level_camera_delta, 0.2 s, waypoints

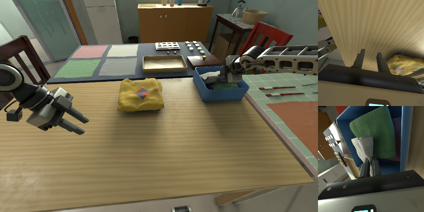R 311 360 554, -6 77 63, 6 63 -77, 8. L -253 344 246, 42 91 3, -9 0 100, 35. Base. Head -6 46. Camera 1234, 0 72 70, 100 0 0

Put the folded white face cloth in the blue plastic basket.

R500502499500500500498 L500500500 B500500500
